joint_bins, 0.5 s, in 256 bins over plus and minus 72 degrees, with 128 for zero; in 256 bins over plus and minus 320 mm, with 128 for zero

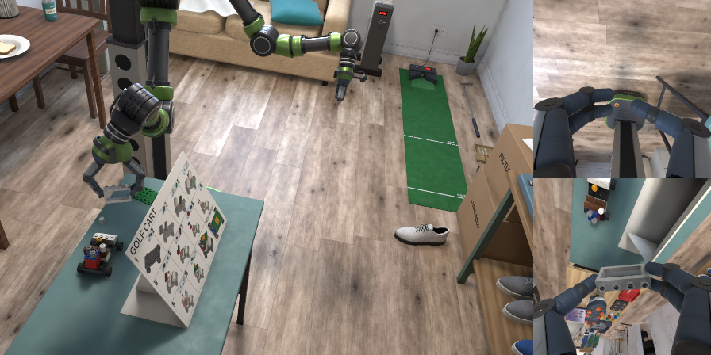R joints 71 26 108 -38 -105 -118, 200 -755 332, 12 -23 -97, 85 52 -2, 57, tips 0 -37 137, 12 37 139, -12 37 138. L joints 0 33 75 41 -102 104, 658 148 206, 0 0 -100, 5 -100 0, 20, tips 0 19 129, 12 -18 131, -12 -18 131. Torso joints 674. Base. Camera 699 -1509 1142, -13 75 -64, 96 25 10

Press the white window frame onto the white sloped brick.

141 115 120 127 134 141 85 128 128 128 128 128 128 128 128 128 128 128 127 128 128 128 42 128 128 128 128 128 128 128 128 128 128 128 128 128
